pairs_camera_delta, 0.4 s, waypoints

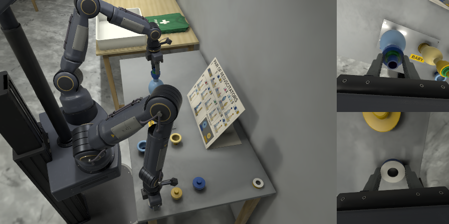R -61 385 1040, 1 70 72, 27 69 -67, 50. L -69 -229 1315, 1 69 72, 44 64 -63, 42. Base. Camera 1749, -1 -70 -72

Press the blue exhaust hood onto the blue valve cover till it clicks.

R: position x=+10 y=-81 z=-21 rotation rx=+0.2 ry=+0.0 rz=-0.6 grip=-13 | L: position x=-17 y=-41 z=-28 rotation rx=+0.0 ry=+0.1 rz=+0.0 | base forward=+0 left=+0 turn_left=+0.0
